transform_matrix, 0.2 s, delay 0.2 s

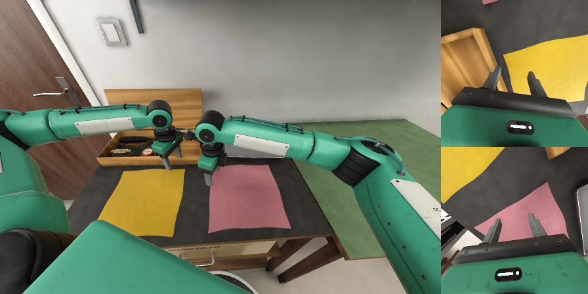R 436 174 84, -1 0 -100, 100 0 -1, 60. L 446 346 83, -1 0 -100, -100 2 1, 60. Camera 134 31 522, 70 26 -67, 35 -94 0
right matrix: 0.003 1.000 -0.007 0.436 1.000 -0.003 0.003 0.174 0.003 -0.007 -1.000 0.084; gripper: 0.060
left matrix: -0.020 -1.000 -0.007 0.446 -1.000 0.020 0.000 0.346 0.000 0.007 -1.000 0.083; gripper: 0.060

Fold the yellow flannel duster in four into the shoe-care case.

right matrix: -0.201 0.980 -0.007 0.392 0.980 0.201 0.000 0.259 0.001 -0.006 -1.000 0.084
left matrix: 0.184 -0.983 -0.005 0.366 -0.983 -0.184 -0.003 0.430 0.002 0.006 -1.000 0.083
